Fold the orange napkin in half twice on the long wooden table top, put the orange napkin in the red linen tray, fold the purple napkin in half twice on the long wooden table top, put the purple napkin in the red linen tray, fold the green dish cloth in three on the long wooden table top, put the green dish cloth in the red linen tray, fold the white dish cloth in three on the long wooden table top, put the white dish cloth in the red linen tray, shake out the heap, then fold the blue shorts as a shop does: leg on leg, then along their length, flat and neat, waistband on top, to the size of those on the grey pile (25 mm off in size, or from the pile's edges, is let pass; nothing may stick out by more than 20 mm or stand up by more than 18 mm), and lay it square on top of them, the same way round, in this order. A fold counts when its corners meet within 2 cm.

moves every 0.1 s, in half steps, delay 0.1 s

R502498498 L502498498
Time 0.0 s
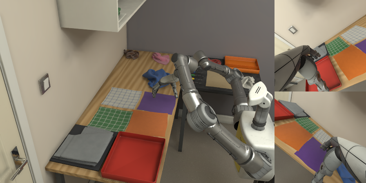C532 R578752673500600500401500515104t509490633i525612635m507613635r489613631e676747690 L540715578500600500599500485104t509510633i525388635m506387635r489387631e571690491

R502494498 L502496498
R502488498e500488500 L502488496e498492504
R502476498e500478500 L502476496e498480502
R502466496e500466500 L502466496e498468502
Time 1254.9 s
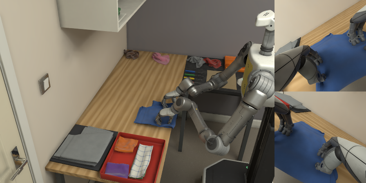C532 R557796660495599489403498526024t516532633i525571635m507572635r489567631e657767707 L546796619501599512597502474038t514477634i525423635m506422636r489421632e609766529

Lr500501499
hold
Lt499500500r500501500
R502496500 L502496500t500494500i500503500m499502500r500505501
R502484500 L502484500t501489498i500505499m499503499
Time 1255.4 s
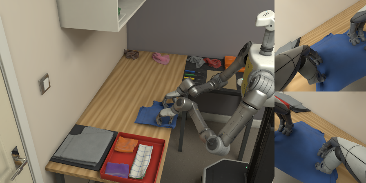C532 R558796660495599489403498526024t516532633i525571635m507572635r489566631e657767707 L547796619502599512597502474038t514476634i525423635m507422635r489422631e609766529

R502470500 L502470500t501490498i500506499r500505500
R502462498 L502464500t500495499m500503500r500504500
R502466498t500498500i500501500m500501500r500503500 L502466500t499507502i500496501m500499501r499500500
R502480498t499494500i500505500m500505500r500510500 L502480500t498510502i500494501m500497501r500494500
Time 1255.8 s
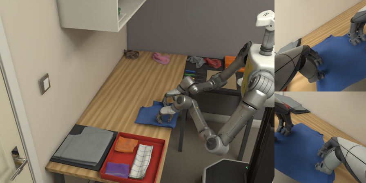C532 R558791660495599488403498526024t515531634i525571635m507572635r489566631e655766708 L547791619502599512597502475024t516467632i525429634m506426635r489428631e608765529

R500492500t499493500i500506500m500506500r500511500 L502492498
hold
L502498500
hold
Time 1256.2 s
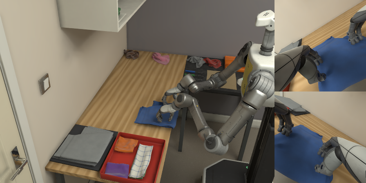C532 R558789660495599489403498526037t514524634i525577635m507577635r489578631e654766708 L547789619502599512597501475038t514476634i525423635m506422635r489422631e607765529

Ri500501500m500501500r500502500
R508492502502500502500t499496500i500505500m500504500r500505500 L506490500500500504500t499503500i500496500m500496500r500496500
R514480506504500506500t499492500i500508500m500508500r500508500 L512480498500500508500t499507500i500493500m500493500r500493500
R524468510506500512500t498490500i500510500m500510500r500510500 L522468496498500514500t498510500i500490500m500490500r500490500
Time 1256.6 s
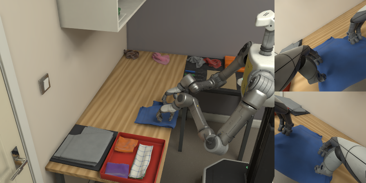C532 R559787661493599490403496526045t514520634i525582635m507582635r489583631e655766709 L548787619499599512597504475044t514479634i525419635m506419635r489418631e608765529

R530460512510498516500t498490500i500509500m500509500r500509500 L530460494498498518500t498510500i500490500m500490500r500490500e506502492
R536466508512498518500m500506500 L534466494500498522500
R538480502510500522500e540506514 L536482492500498524500
R538494496510500524500 L538494490502498526500
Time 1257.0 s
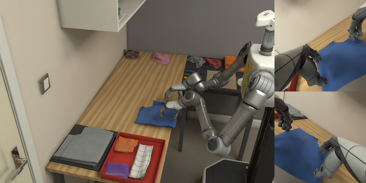C532 R565781663480598497405481525064t512511634i525591635m507591635r489591631e663767712 L554781618483598512595519476063t512489634i525409635m506409635r489409631e612767526

R538502492508500526500 L540500492506500526500
R538504490506500526500 L538506492506500526500
R538506490506500526500 L538508490506500526500
R538510490506500526500 L538510490506500526500e550510470
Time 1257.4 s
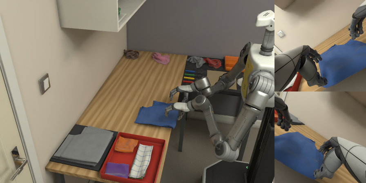C532 R572781661462592502410462523064t512510634i525591635m507591635r489591631e676770711 L561781616465592516590538478064t512489634i525409635m506409635r489408631e623771521

R536512490506500526500 L536510490506500526500
R534512490506500526500 L534512492506500526500
R534512490506500528500e560504496 L534514492508500526500
R534514490506500528500 L534516492508502526500
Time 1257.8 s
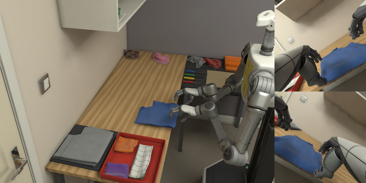C532 R579782659445583507420445521064t512510634i525591635m507591635r489591631e690772710 L567782614448583520581555480064t512489634i525409635m506409635r489408631e633772515

R532520492508498526500 L532520492506502526500
R530526492508498526500 L530526492506500526500
R528530492506500526500 L528530492506500526500e526500482
R526532494504500526500 L526534492506500526500e516498484
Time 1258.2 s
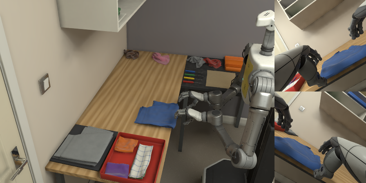C532 R584787658430570511432429518064t512510634i525591635m507591635r489591631e700772708 L573787613433570524568571483064t512489634i525409635m506409635r489408631e641773511

R522532494504498522500 L522534494506500522500
R518526496504498518500 L518526496504502518500
R514522496504500514500 L512520496504502514500
R508512498 L508512498
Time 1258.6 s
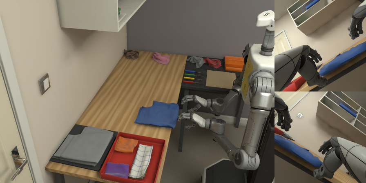C532 R588792657421559513442420515064t512510634i525591635m507591635r489591631e703772709 L576792612424559526557581485064t512489634i525409635m506409635r489408631e643772509

R504504498
L502498500500500500500
hold
hold
R500502502500500504500 L500502498500500504500
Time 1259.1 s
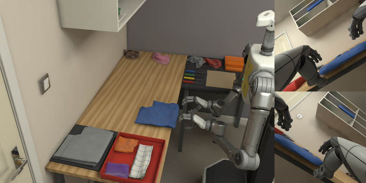C532 R588793657420559513443419515064t512510634i525591635m507591635r489591631e703772709 L577793612423559527557581486064t512489634i525409635m506409635r489408631e643772510

R500508506502498508500 L498508494502500508500
R498514512504498514500 L494514492504500512500
R494518514504500518500 L488518492504500518500
R488520514504500520500 L484520494504500522500
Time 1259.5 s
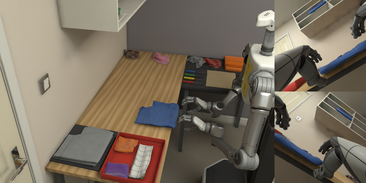C532 R587795659415551514451414513064t512510634i525591635m507591635r489591631e700771710 L575795611418551528549586488064t512489634i525409635m506409635r489408631e641772510

R482520512506500520500 L480522498504500520500
R476518510504500516500 L474518502504500516500
R472512508502500512500 L470512506504500510500
R470506506502500506500 L470506506502500506500
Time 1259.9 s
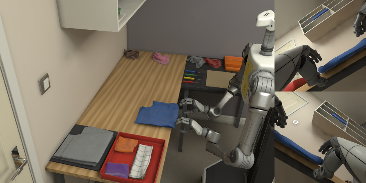C532 R582798662409539515462408510064t512510634i525591635m507591635r489591631e693772710 L569799611413539529538592491064t512489634i525409635m506409635r489408631e636773514

R472502506502500502500 L472502506500500504500
R478500506500500502500 L478500506
R486500504 L484498504
R492498502 L492498502500500500500
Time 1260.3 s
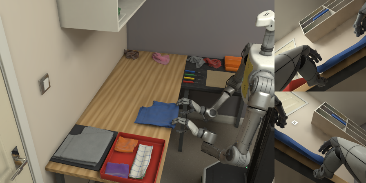C532 R577799663409537516464407510064t512510634i525591635m507591635r489591631e689772710 L564799613412538529536593491064t512489634i525409635m506409635r489408631e633773516

hold
hold
hold
Rt501504500i500497500m500498500r500497500 L502500500t501497500i500503500m500502500r500502500
R500500500t501506500i500495500m500495500r500495500 L500500500t501494500i500505500m500505500r500505500
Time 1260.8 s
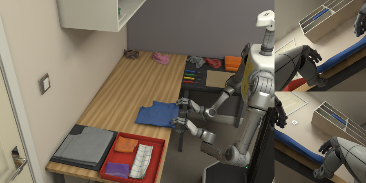C532 R576799663409538516464407510063t512511634i525590635m507591635r489591631e688772710 L563799613412537529536593491063t512488634i525410635m506409635r489409631e633773516

Rt501506500i500495500r500495500 L500500500i500505500
R498500500t501505500i500495500m500495500r500495500 L500500500t501496500i500505500m500505500r500505500
Rt501504500i500495500m500495500r500495500 L500500500t501496500i500505500m500505500r500505500
Ri500495500r500495500 Lt501496500i500505500m500505500r500505500
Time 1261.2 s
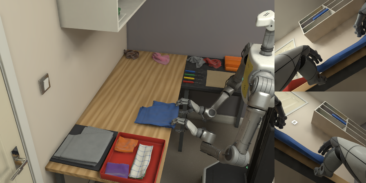C532 R576799663409538516464407510050t513518634i525583635m507584635r489584631e688772710 L563799613412537529536593491050t513482634i525416635m506416635r489415631e632773517

R500498500t500503500i500495500m500495500r500495500 L498498500t501496500i500505500m500505500r500505500
Rt500503500i500495500m500496500r500495500 Lt501496500i500505500m500505500r500505500
R498500500t500503500i500495500m500496500r500495500 L500500500t501496500i500505500m500505500r500505500
Rt500503500i500495500m500496500r500496500 L500500500t501496500i500505500m500505500r500505500
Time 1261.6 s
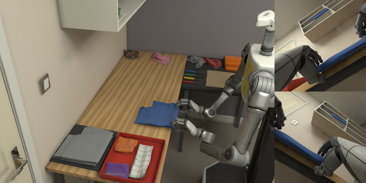C532 R575799663409538516464407510041t514521634i525577635m507579635r489578631e688772709 L563799613412538529536593491039t514477634i525423635m506422635r489422631e632773517

Rt500503500i500495500m500496500r500496500 Lt501496500i500505500m500505500r500505500
R500500500t501503500i500495500m500496500r500496500 L498500500t501495500i500505500m500505500r500505500
Rt501503500i500495500m500496500r500496500 Lt501495500i500505500m500505500r500505500
R498500500t501503500i500495500m500496500r500496500 Lt501495500i500505500m500505500r500505500
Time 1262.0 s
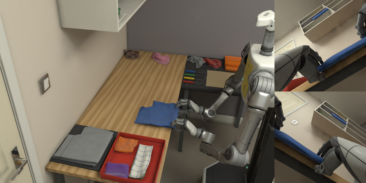C532 R575800663409538516464407510032t514525634i525571635m507574635r489573631e687772709 L562800613412537529536593491027t515472634i525429635m506428635r489428631e632773517

Rt500503500i500495500m500496500r500496500 L500498500t501495500i500505500m500505500r500505500
Rt501503500i500495500m500496500r500496500 L498500500t501496500i500505500m500505500r500505500
R500500500t500503500i500495500m500496500r500496500 Lt501496500i500505500m500505500r500506500
Rt501504500i500495500m500496500r500496500 Lt501495500i500505500m500505500r500506500
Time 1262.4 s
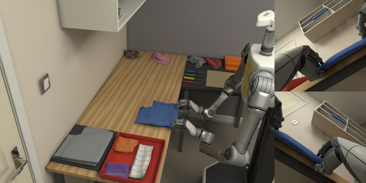C532 R574800663409538516464407510023t515528634i525565636m507569635r489568631e687772709 L562800613412537529536593491016t516467634i525435636m506434636r489434632e631773517

R498500500i500494500m500496501r500496500 L500500500t501495500i500506500m500506500r500506500
Rt501504501i500494500m500495501r500496500 L498500500t501495500i500506500m500506500r500506500
Rt501504501i500493500m500495500r500496500 Lt501495500i500507499m500506499r500506500
R498500500t501505500i500492499m500494499r500495500 Lt501494500i500508499m500507499r500506499
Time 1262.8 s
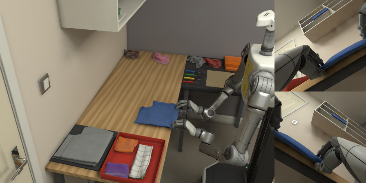C532 R574800663409537516464407510014t515532635i525560637m507564636r489563631e687772709 L561800613412537529536593491009t516464635i525439636m506438637r489441632e631773518

Rt501506500i499491498m500493499r500495500 Li499508499m500507499r500507499
Rt501507500i499497499r500495500 Lt501497499i499503499m500508499
Rt501507500m500494500r500495500 L498502500t502487496i498509497m500506497
Rt501503499m500493499r500495500 Lt503475491i497515494m500509495
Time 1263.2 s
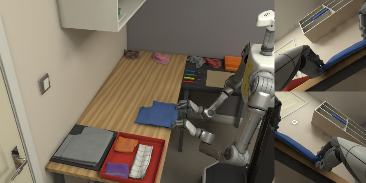C532 R574800663409537515464407510009t516535636i526559637m507559637r489557631e686772709 L561800613412537529536593491007t516464636i526441637m507441638r489446632e631773518

Rm500492499r500495500 Lt505464485i495521491m499512493
Rt502512497i499491497m499496497r500495500 Lt505463484i494522490
Rt503525493i497486495m499493496 Lt505464484r500506497
Rt504535487i496481492m499490494 Lt505464484i493521491
